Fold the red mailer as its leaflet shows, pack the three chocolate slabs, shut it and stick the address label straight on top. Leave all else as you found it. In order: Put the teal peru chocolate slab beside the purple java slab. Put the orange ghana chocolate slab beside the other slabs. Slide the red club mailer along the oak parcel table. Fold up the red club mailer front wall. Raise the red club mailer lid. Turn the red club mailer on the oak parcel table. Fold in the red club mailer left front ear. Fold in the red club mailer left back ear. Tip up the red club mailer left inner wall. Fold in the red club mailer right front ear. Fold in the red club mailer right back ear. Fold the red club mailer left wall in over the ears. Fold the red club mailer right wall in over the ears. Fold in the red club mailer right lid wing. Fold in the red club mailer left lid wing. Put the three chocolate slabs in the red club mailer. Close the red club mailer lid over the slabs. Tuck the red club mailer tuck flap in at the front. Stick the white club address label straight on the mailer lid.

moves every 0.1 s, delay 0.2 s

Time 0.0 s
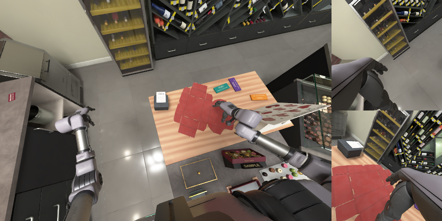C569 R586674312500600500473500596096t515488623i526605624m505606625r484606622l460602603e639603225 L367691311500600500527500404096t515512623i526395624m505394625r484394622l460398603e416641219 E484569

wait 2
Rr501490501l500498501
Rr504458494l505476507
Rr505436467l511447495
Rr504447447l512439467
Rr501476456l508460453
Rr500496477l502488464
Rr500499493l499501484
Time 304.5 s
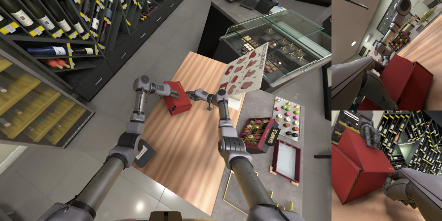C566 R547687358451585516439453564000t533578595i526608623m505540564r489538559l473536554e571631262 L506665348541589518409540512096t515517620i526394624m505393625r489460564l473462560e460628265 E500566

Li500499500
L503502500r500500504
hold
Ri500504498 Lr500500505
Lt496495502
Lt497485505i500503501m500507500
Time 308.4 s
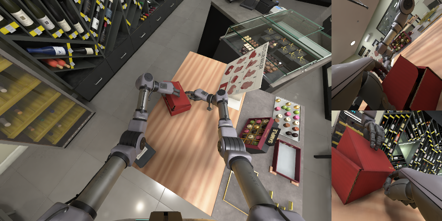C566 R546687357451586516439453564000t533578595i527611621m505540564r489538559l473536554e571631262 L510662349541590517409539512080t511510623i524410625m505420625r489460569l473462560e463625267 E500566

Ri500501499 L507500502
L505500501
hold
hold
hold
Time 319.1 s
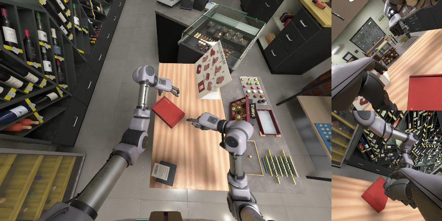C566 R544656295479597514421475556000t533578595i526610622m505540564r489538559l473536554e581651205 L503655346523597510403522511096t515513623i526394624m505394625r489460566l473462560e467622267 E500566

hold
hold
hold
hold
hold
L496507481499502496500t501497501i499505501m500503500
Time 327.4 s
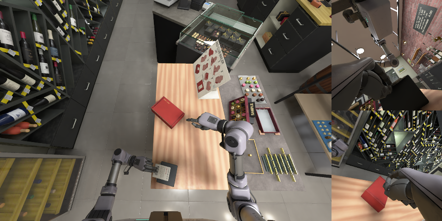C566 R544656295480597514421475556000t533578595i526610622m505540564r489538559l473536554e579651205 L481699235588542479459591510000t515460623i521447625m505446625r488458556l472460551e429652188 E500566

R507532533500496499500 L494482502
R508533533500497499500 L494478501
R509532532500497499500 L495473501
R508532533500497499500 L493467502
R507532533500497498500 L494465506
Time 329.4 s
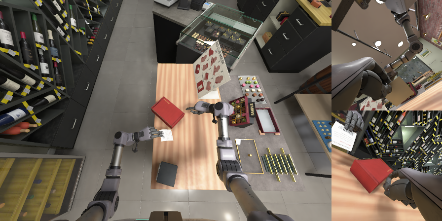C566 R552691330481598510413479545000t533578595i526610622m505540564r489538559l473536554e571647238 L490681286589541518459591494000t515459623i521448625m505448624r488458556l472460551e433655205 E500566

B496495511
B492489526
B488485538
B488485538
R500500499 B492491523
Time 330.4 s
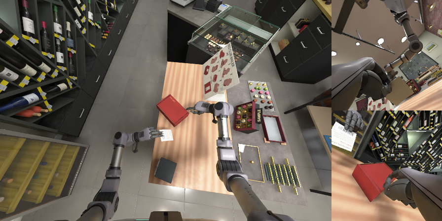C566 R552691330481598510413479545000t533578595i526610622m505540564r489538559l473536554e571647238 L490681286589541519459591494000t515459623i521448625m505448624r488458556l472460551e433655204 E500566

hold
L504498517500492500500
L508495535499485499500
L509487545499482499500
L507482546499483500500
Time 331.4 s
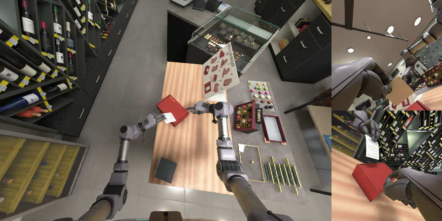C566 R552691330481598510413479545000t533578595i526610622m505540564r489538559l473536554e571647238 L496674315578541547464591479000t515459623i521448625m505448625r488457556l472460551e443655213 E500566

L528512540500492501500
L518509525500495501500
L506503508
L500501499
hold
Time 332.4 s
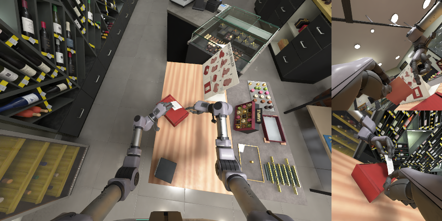C566 R550692332481598509413479545000t533578595i526610622m505540564r489538559l473536554e568646240 L508679336569542559468591473000t515459623i521448625m505448625r488457556l472460551e454651230 E500566

L500516497
L497512497
L494510497
R500500500 L495510496
L497509497
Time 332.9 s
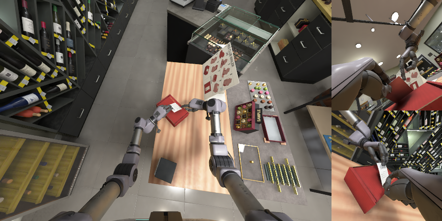C566 R543691335481598509413479545000t533578595i526610622m505540564r489538559l473536554e563646243 L507688336567542561468591472000t515459623i521448625m505448625r488457556l472460551e452650234 E500566

L497508498
L498505499
hold
hold
hold
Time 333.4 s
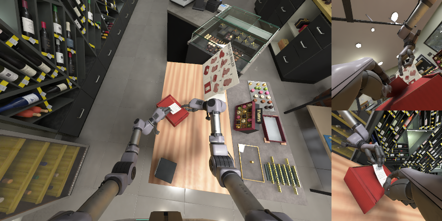C566 R543691335481598510413479545000t533578595i526610622m505540564r489538559l473536554e563646243 L506693334567542560468591472000t515459623i521448625m505448625r488457556l472460551e450649236 E500566

R484508508
R471515515
R472516513
R485514506
R495512500
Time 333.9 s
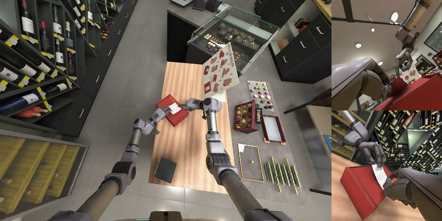C566 R537695338481598509413479545000t533578595i526610622m505540564r489538559l473536554e558644247 L506693334567542560468591472000t515459623i521448625m505448625r488457556l472460551e450649236 E500566

R498511499
R498511499
R498510499
R499507499
R500503499
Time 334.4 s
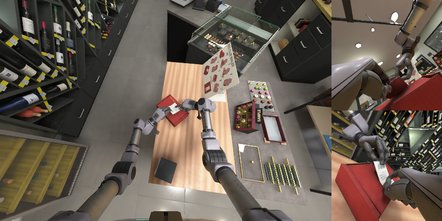C566 R533701340481598509413479545000t533578595i526610622m505540564r489538559l473536554e555643249 L506693334567542560468591472000t515459623i521448625m505448625r488457556l472460551e450649236 E500566

Ri500499500
hold
R500502499i500498500
R500503499i500498501
R500504499i500497501
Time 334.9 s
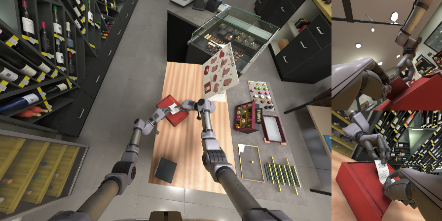C566 R533703340481598510413478545000t533578595i527612621m505540564r489538559l473536554e555643249 L506693334567542560468591472000t515459623i521448624m505448625r488457556l472460551e450649236 E500566

R500504499
hold
Ri500496502
hold
hold
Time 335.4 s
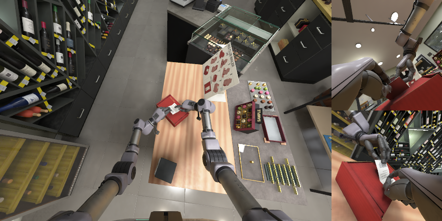C566 R533703340480597510414478545000t533578595i527612620m505540564r489538559l473536554e555643249 L506693334567542560468591472000t515459623i521448624m505448625r488457556l472460551e450649236 E500566

R500504499i499495502 L500499500t500495498i500503499m500503498
R500505499 L500498500t499500500i500501500m500501500
Ri499494502 L500498499t500501500i500499500m500499500
L500498499i500499500m500499500
R500505498 Lt500501500i500498500m500498500
Ri499494503 Li500498500m500498500
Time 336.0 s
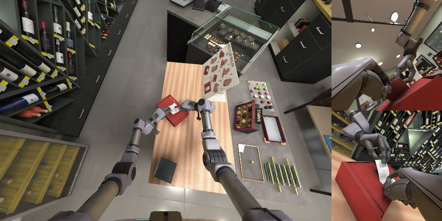C566 R533703340480597510414477545000t533578595i527612621m505540564r489538559l473536554e555643249 L506692334567542560468591472000t514460624i521448625m505447625r488457556l472460551e450649235 E500566

L499500499t501505500i501494500m500495500
Ri499493503 Lt501508500i501493500m500492500r500502504l500501504
Ri499494502 Lt501509500r500501505l501503505
Ri499493502 Lt501508501i500496501r500501505l501502506
Ri499494502 Lt501506501r500501505l500501505
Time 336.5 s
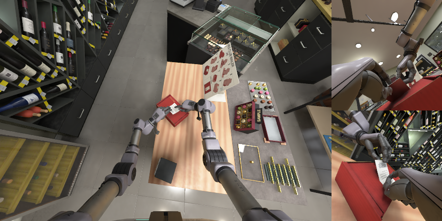C566 R533703340479597511414477545000t533578595i527611621m505540564r489538559l473536554e555643249 L506692334567542560468591472008t515465624i521442624m505442625r488457557l472460551e450649235 E500566

Ri499493502 Lr500501504
Lr500502504l500500502
Lt501500500l500500501
Lt500499500
Ri499493503 L500501499t500498500
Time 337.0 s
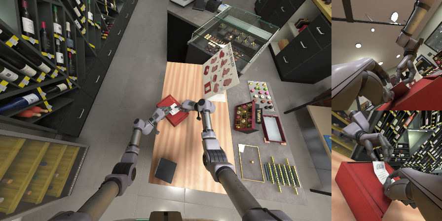C566 R532703340479597511414477545000t533578595i527611621m505540564r489538559l473536554e555643249 L506692334567542560468591472021t515474625i522438625m505438625r489459565l473462559e450649234 E500566

Lt500497500
L500500499
Lt501497500
Ri499492503
hold
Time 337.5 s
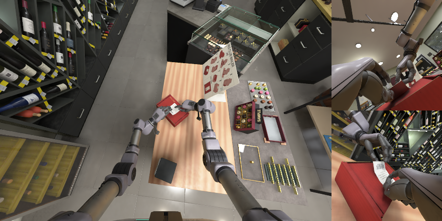C566 R532703340479597511414477545000t533578595i527611621m505540564r489538559l473536554e555643249 L506692334567542560468591472018t515471625i522438625m505438625r489460566l473462559e450650234 E500566

Lt500499499
hold
Ri499493502 L499500498
L497500497499499501500
L495500496t501499500
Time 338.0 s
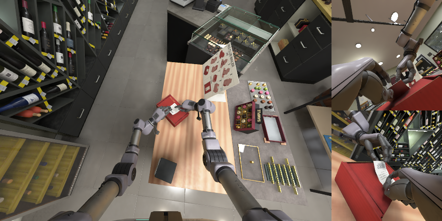C566 R532703340479597511414477545000t533578595i526610621m505540564r489538559l473536554e555643249 L506692334567542560468591472016t515469624i522438625m505438625r489460566l473462559e450650234 E500566

Ri499492502 L494499495498500502500
Ri499491503 L493499495t501497500
L493500494498500502500
Ri499490504 L491500492497500503500
Ri499489504 L488499490496500505500t500497499
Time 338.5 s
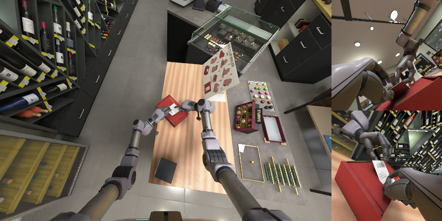C566 R532703340479597510413477544000t533578595i527612620m505540564r489538559l473536554e555643249 L504692333566545560466589470019t515472625i522438625m505438625r489460566l473462559e450651230 E500566

R502505499i499488504 L486499488495500506500t500497499
L485498487495500506500
Ri499487504 L487498488495500505500
L487499490495500505500t500501500
Ri499487504 L490500492496499505500
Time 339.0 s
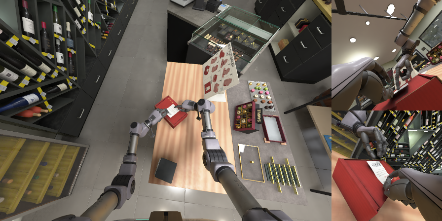C566 R532703340479597510414477545000t533578595i527612620m505540564r489538559l473536554e555643249 L498691327562555556459584463015t515468624i522438625m505438625r489460566l473462559e450653220 E500566

R503506498 L496500496
Ri499487504 L500500498
R503505498
Ri499486504
hold
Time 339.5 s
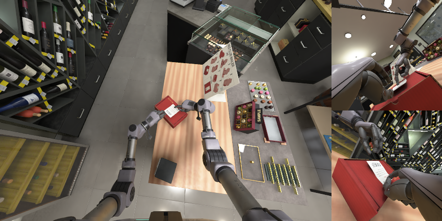C566 R532703340479597511414476545000t533578595i527612621m505540564r489538559l473536554e555643249 L494691324558562553454579459016t515469624i522438625m505438625r489460566l473462559e450654214 E500566

hold
Ri499486505
L502500500
Ri498485505
hold
Ri499486504
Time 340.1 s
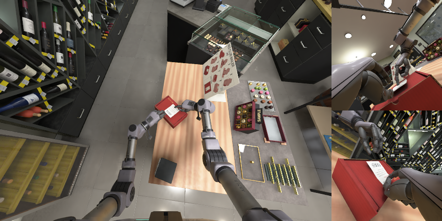C566 R532703340479597511414477545000t533578595i527611621m505540564r489538559l473536554e555643249 L494691324558562553454579459016t515469624i522438625m505438625r489460566l473462559e450654214 E500566

hold
L500501499500501500500
L495505495497505503500
L489508492495508507500
L487509491494509509500
L488511490493509509500
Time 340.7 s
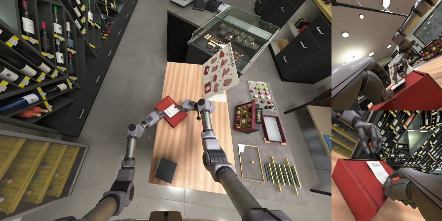C566 R532703340479597511414476545000t533578595i526611621m505540564r489538559l473536554e555643249 L493693323559565549450576459016t515469624i522438625m505438625r489460566l473462559e449654215 E500566

Ri499486503 L491512492494508507500
L493514494496506505500
L498516497498504503500
L501518499
Ri499485504 L503515501
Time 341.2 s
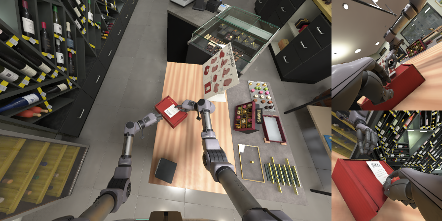C566 R532703340479597511414476545000t533578595i526610621m505540564r489538559l473536554e555643249 L487700319555576534435565460016t515469624i522438625m505438625r489460566l473462559e445654218 E500566

L504511503
L506506504
L507502504
L507501505
L506501505
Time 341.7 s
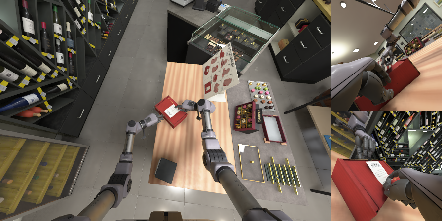C566 R532703340479597511414477545000t533578595i526610621m505540564r489538559l473536554e555643249 L489706320555576534435565461016t515469624i522438625m505438625r489460566l473462559e445653222 E500566

L504501502
hold
Ri498485505
hold
R502506497
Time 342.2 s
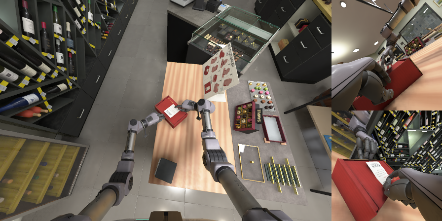C566 R532703340479597511414476545000t533578595i526609621m505540564r489538559l473536554e555643249 L491706322555576534435565461016t515469624i522438625m505438625r489460566l473462559e447653225 E500566

R499506494i499486504
R496506491
R494506489 Lm500499501
R492506487
R491507487
R491507487i499490502 Lm500498501
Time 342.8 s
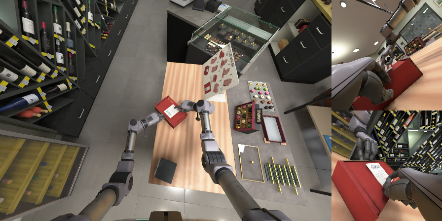C566 R530702339480597511414477545000t533578595i526606623m505540564r489538559l473536554e554644247 L491706322555576534435565461015t515469624i522438625m505439624r489460566l473462559e447653224 E500566

R491507487i499494501
R491507487 Lm500497501
R491507487i499494502
R490506488i499495501
R490506488i500496501 Lm500497501
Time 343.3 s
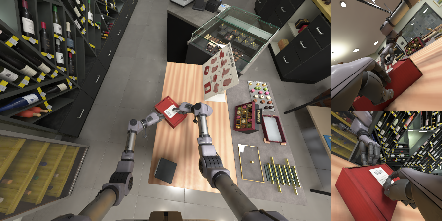C566 R526702335479597511414477546000t533578595i526604623m505540564r489538559l473536554e551647242 L491706322555576534435565461015t515469624i522438625m505439625r489460566l473462559e447653224 E500566

R491505489 Lm500497501
R491505489i500499501
R491505490i500500501
R491504490i500499500
R491504490i500499500
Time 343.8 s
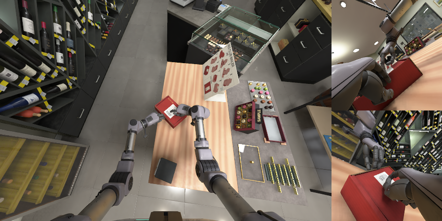C566 R522702330480597511414477546000t533578595i526605623m505540564r489538559l473536554e547648238 L491706322555576534435565461016t515469624i522438625m505438625r489460566l473462559e447653224 E500566

R491504490
R492504491i500500501 Lm500497501
Ri500499501
R498504496i500499500
Ri500499500
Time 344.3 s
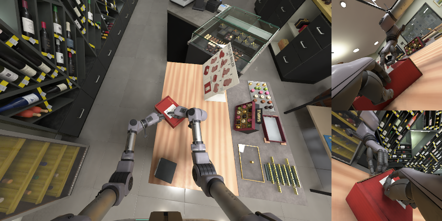C566 R517703326480598510414478545000t533578595i526609622m505540564r489538559l473536554e543649234 L491706322555576534435565461016t515469624i522438625m505438625r489460566l473462559e447653224 E500566

hold
hold
R500497498
R500491498 Lm500497502
R500487499 L502500502
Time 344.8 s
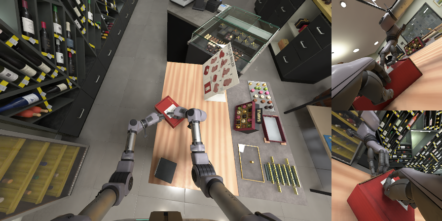C566 R517703326481598510414478545000t533578595i526611621m505540564r489538559l473536554e542649233 L491706322555576534435565461016t515469624i522438625m505438625r489460566l473462559e447653224 E500566

R503485500i500501500 L504500505m500499501
R515481497 L507500507
R529477493 L509500508m500500499
R539474490 L511500509
R541473489499499500500 L511500510m500500499
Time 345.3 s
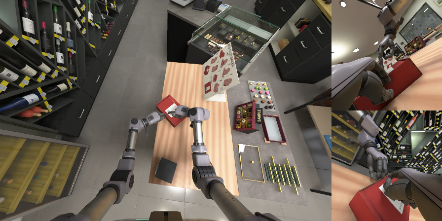C566 R521695324482598510413479545000t533578595i526610622m505540564r489538559l473536554e543650232 L493706324555576534435565461017t515469624i522438625m505436627r489460566l473462559e448652226 E500566

R542472489 L510500510
R541473489 L509500510m500500501
R542473489500499500500 L509500510m500500501
R539474490 L509500509
R524485494499499501500 L506500506
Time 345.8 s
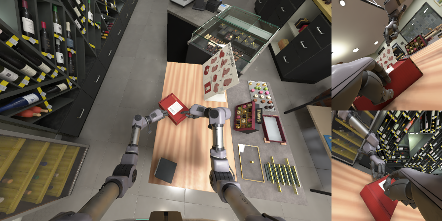C566 R543680318482598509413480545000t533578595i526610622m505540564r489538559l473536554e563652227 L498706329555576534435565461016t515469624i522438625m505437625r489460566l473462559e451650233 E500566

Lm500499500
L499500500
R499500500
L500499499t500502501i500497500m500498500
R500500500 L495494496t500506501i501494500m500495500
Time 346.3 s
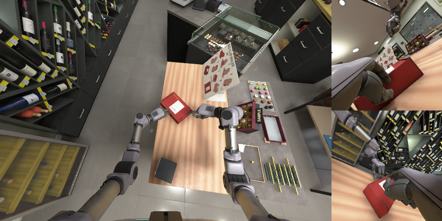C566 R551674316481598509413479544000t533578595i526610622m505540564r489538559l473536554e578649225 L500706331555576534435565461016t515469624i522438625m505437626r489460566l473462559e452649236 E500566

L489488492t500509500i501491500m500492500
L486484490t500511500i501489500m500490500
L485479491t500511500i501489500m500489500
L482473492t500511500i501489500m500488500
L479468493t500511500i501489500m500488500
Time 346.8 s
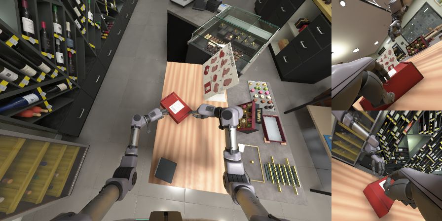C566 R551674316481598508412479544000t533578595i526610622m505540564r489538559l473536554e578649226 L496700328555577534434564461036t515479625i523427625m505428626r489460566l473462559e451651230 E500566

L476462493t500512500i501489500m500489500
L474457494t500512500i501489500m500489500
L474456495t500512500i501489500m500489500
L476459496t500512500i501489500m500489500
L485474497t500511499m500489499
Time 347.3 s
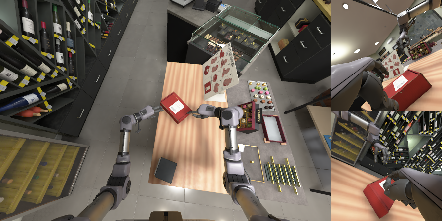C566 R551674316481598508413479544000t533578595i526610622m505540564r489538559l473536554e578649226 L483680324555577534434564461071t515496625i524410626m505410626r489460566l473462559e444654221 E500566

Lt500510498i501492499m500489499
L501500500i501493499
hold
hold
hold
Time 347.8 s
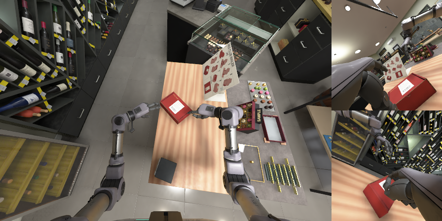C566 R551674316481598508412479544000t533578595i526610622m505540564r489538559l473536554e578649225 L478671323555576534435565461096t515511623i526395625m505395625r489460566l473462559e438654219 E500566

L499500501
hold
L499500501
hold
hold
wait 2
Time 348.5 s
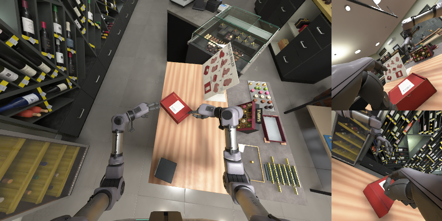C566 R551674316481598509412479544000t533578595i526610622m505540564r489538559l473536554e578649225 L478671323555576534435565461096t515512623i526395624m505394625r489460566l473462559e437654220 E500566

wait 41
Rt500498502
Rt499484516i500499500m500498511r500498505l500500501
Rt494457530i500497502m500511541r501499528l501496515
Rt487431528i500496502m500541557r499520555l499507541
Rt485427514m500565547r496555557l493540553
Rt487447500i500498501m500557522r495568535l486568534
Rt493472496m500530505l488556511
Rm500512499l494527496
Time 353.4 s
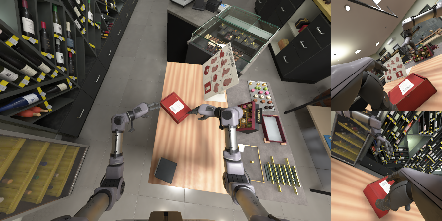C566 R551674316481598508412479544058t522516627i526606624m505573622r488554613l473542595e578649225 L478671323555576534435565461096t515512623i526395624m505394625r489460566l473462559e437654220 E500566

Rr499508498l498510495
Rm500503499
Rm500501500
hold
Rl499504498
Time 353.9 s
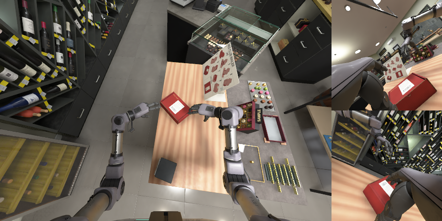C566 R551674316481598509412479544096t516488623i526606624m505606625r484605622l461598605e578649225 L478671323555576534435565461096t515512623i526395624m505394625r489460566l473462559e437654220 E500566

hold
hold
hold
hold
hold
hold
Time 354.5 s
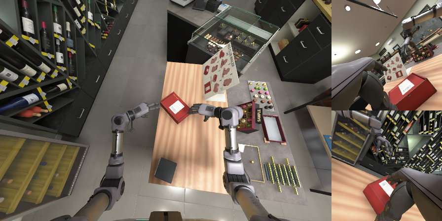C566 R551674316481598509412479544096t516488623i526606624m505607625r484606621l460602603e578649225 L478671323555576534435565461096t515512623i526395624m505394625r489460566l473462559e437654220 E500566

hold
hold
hold
hold
hold
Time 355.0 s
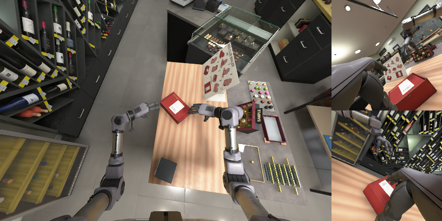C566 R551674316481598509412479544096t516488623i526606624m505607625r484606621l460602603e578649225 L478671323555576534435565461096t515512623i526395624m505394625r489460566l473462559e437654220 E500566

done
